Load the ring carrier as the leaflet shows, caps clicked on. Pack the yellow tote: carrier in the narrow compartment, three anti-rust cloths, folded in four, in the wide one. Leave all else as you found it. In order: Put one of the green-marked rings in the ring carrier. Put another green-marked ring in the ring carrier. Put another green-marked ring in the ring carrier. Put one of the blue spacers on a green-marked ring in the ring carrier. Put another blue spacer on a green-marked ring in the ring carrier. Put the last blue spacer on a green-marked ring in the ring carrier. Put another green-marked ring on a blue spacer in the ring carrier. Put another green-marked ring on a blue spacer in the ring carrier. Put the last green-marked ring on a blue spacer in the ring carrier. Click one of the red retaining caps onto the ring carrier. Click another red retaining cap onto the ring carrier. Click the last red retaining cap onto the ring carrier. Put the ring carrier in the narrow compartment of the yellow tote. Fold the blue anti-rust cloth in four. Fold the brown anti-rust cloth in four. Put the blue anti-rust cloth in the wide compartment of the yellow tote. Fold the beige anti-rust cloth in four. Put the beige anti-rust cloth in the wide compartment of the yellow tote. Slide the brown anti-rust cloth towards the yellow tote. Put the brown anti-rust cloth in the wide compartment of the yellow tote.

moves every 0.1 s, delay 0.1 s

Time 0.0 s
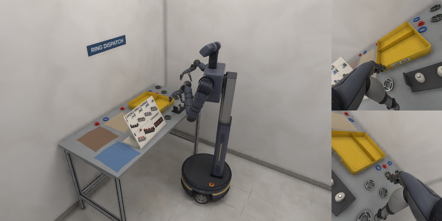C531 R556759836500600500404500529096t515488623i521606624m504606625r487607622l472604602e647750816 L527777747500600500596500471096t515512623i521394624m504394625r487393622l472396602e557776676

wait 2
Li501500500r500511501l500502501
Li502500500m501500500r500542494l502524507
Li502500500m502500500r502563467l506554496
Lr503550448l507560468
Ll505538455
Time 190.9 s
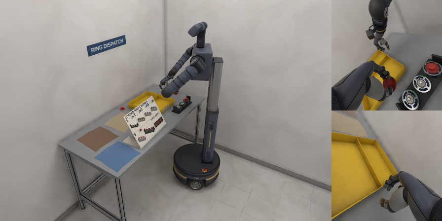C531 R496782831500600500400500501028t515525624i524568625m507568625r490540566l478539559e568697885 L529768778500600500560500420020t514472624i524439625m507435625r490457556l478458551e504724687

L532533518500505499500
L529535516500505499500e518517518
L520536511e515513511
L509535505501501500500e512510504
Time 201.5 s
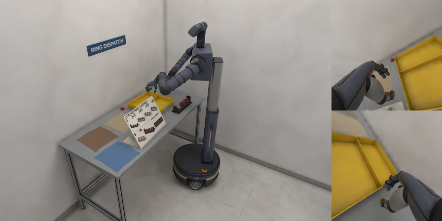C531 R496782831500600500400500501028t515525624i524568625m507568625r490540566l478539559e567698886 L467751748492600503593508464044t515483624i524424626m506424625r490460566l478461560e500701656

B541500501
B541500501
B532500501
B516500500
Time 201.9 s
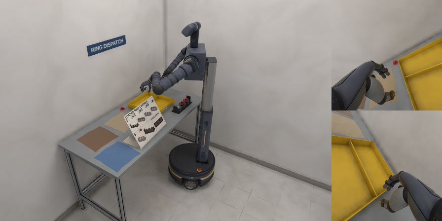C531 R480783832500600500400500501028t515525624i524568625m507568625r490540566l478539559e552698887 L451752750493600503593508464044t515483624i524424626m506424625r490460566l478461560e485701658

B504500493
B501500479
B502500463
L502499502 B503500450
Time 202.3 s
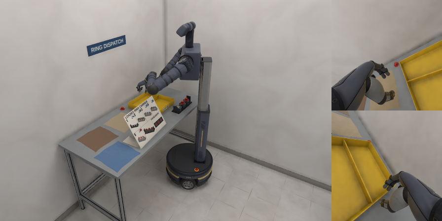C531 R477782835500600500400500504028t515525624i524568625m507568625r490540566l478539559e551697888 L447752753493600504592508462044t515483624i524424626m506424625r490460566l478461560e479701660

R494503503 B504500439
L491504503 B505500432
B506500428
B505500428
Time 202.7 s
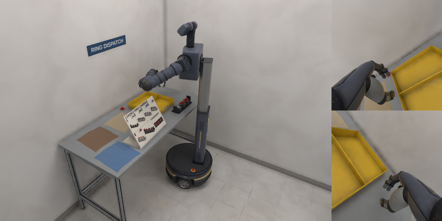C531 R491783850500600500402500521028t515525624i524568625m507568625r490540566l478539559e573697889 L446752774494600505584508447044t515483624i524424626m506424625r490460566l478461560e462701678

L506497499 B504500431
B504500438
B504500449
B503500462
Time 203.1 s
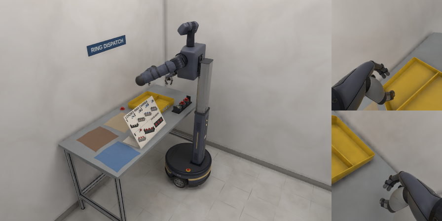C531 R512782864500600500408500540028t515525624i524568625m507568625r490540566l478539559e599697886 L453751799494600506572509431044t515483624i524424626m506424625r490460566l478461560e447701702

B502500477
L500499498
R500499498 L501499497
hold
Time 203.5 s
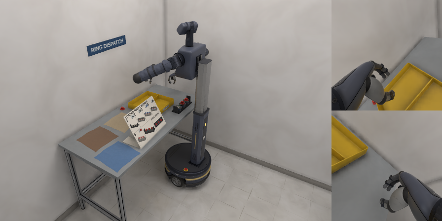C531 R519782868500600500412500547028t515525624i524568625m507568625r490540566l478539559e608697884 L455751808495600506566508425044t515483624i524424626m506424625r490460566l478461560e443701712

hold
hold
hold
hold
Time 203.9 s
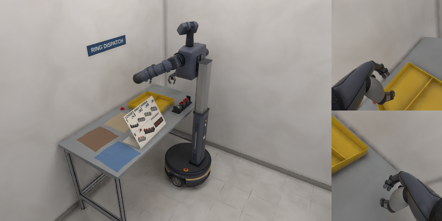C531 R518782868500600500412500547028t515525624i524568625m507568625r490540566l478539559e607698884 L455751808495600506566508426044t515483624i524424626m506424625r490460566l478461560e443701711

hold
hold
hold
L494503497
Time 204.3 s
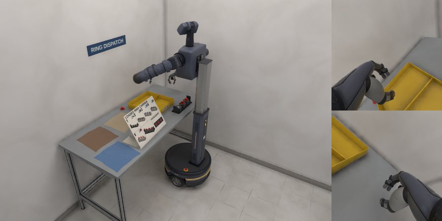C531 R519782868500600500412500547028t515525624i524568625m507568625r490540566l478539559e607698884 L455751808495600506566508426044t515483624i524424626m506424625r490460566l478461560e443701711

L487505494500499500500
L479509490499497499500
L471512486499496499500
L464515483499496499500
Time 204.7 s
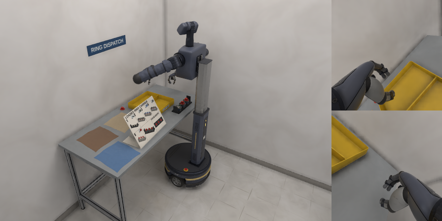C531 R519782868500600500412500547028t515525624i524568625m507568625r490540566l478539559e607698884 L450754805495600506568507427044t515483624i524424626m506424625r490460566l478461560e443701707

L459517481499495499500
L457519480499495499500e501494481
L457518480500495499500e501493484
L458517480499495499500
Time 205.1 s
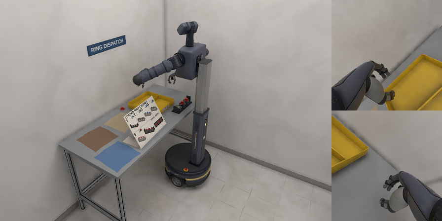C531 R519782868500600500412500547028t515525624i524568625m507568625r490540566l478539559e607698884 L434761797497600504573505432044t515483624i524424626m506424625r490460566l478461560e444699699

L458518480499495499500
L458519480499495499500
L458518480499495500500
L458518480499495500500
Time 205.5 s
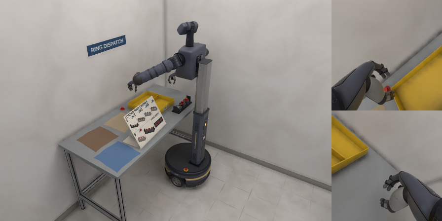C531 R519782868500600500412500547028t515525624i524568625m507568625r490540566l478539559e607698884 L415769789498600502578503437044t515483624i524424626m506424625r490460566l478461560e445698695

L458518480499495499500e499499502
L459521482499495499500e498500508
L462526485499495499500
L472535490
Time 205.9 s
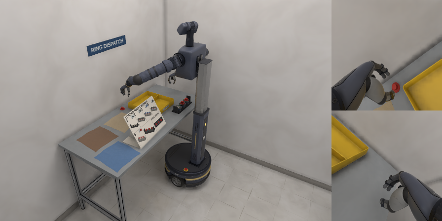C531 R519782868500600500412500547028t515525624i524568625m507568625r490540566l478539559e607698884 L397777780500600500582500443044t515483624i524424626m506424625r490460566l478461560e444698696

L481542495
L489543499500499501500
L495538502
L498528503
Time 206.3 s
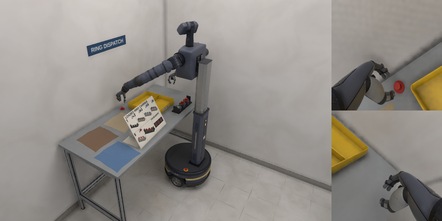C531 R518782868500600500412500547028t515525624i524568625m507568625r490540566l478539559e607698884 L388794777501600500584499446044t515483624i524424626m506424625r490460566l478461560e446705705

L499518502
L500509500
hold
hold
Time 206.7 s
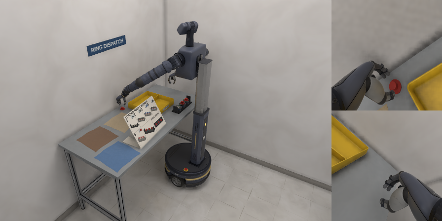C531 R519782868500600500412500547028t515525624i524568625m507568625r490540566l478539559e607698884 L387803778500600500584500446044t515483624i524424626m506424625r490460566l478461560e448710710

L500504500
L500510500
L500516500
L500520499
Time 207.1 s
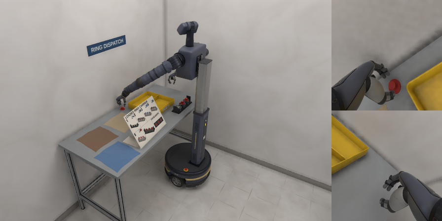C531 R519782868500600500412500547028t515525624i524568625m507568625r490540566l478539559e607698884 L387804778500600500584500446044t515483624i524424626m506424625r490460566l478461560e448711712

L500517500e503506513
L500512500e502503510
L499505500
hold
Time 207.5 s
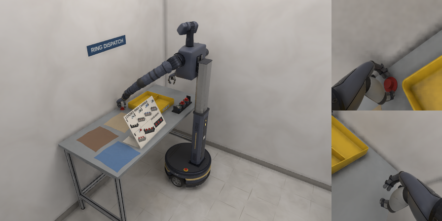C531 R519782868500600500412500547028t515525624i524568625m507568625r490540566l478539559e607698884 L387811778500600500584500446044t515483624i524424626m506424625r490460566l478461560e449714717

hold
Lt500495500i500505500m500504500
Lt500487500i500513500m500511500
Li500513500m500511500
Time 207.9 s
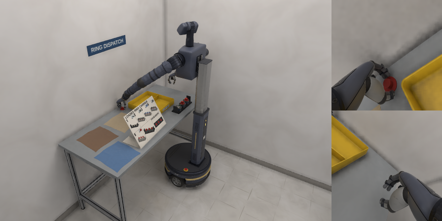C531 R519782868500600500412500547028t515525624i524568625m507568625r490540566l478539559e607698884 L387812778500600500584500446039t515480624i524427626m506426625r490460566l478461560e450715717

Lt500489500i500513500m500511500
Lt500496500i500507499m500505500
Lt500498499i499502499m500501499
Lt500491497i499502498m500502498r500500498l500499498
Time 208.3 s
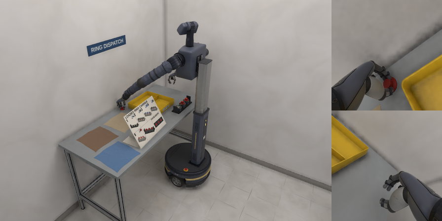C531 R519782868500600500412500547028t515525624i524568625m507568625r490540566l478539559e607698884 L387812778500600500584500446022t515473625i525439626m506435626r490460566l478461560e450714717

Lt501485495i498504498m500505497r500500497l501500497
Li499506498m500506498r500500497l501499497
Li499508498m500508497r500500497l501499497
Lr500500497
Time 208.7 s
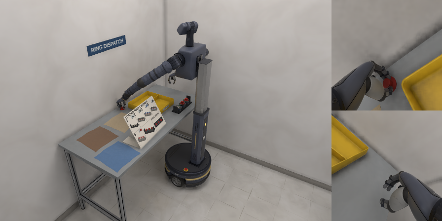C531 R519782868500600500412500547028t515525624i524568625m507568625r490540566l478539559e607698884 L387812777500600500584500446020t515471624i524437625m506434625r490460563l479460557e450715717

Lt501487497r500500497l500500498
Li499506498m499507498r500500497l500500498
L500499500
L501493500r500499497l500499498
